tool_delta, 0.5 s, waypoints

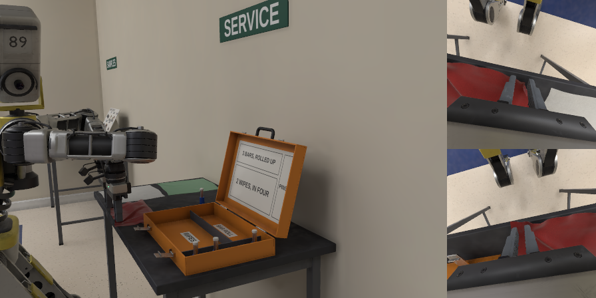R -358 423 1310, 0 100 0, -43 0 90, 14. L -436 422 1475, 0 100 1, -43 -1 90, 25. Base. Camera 450, 0 16 99, 100 3 0

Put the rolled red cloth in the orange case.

R496493465500500500500 L498506466 B500500500
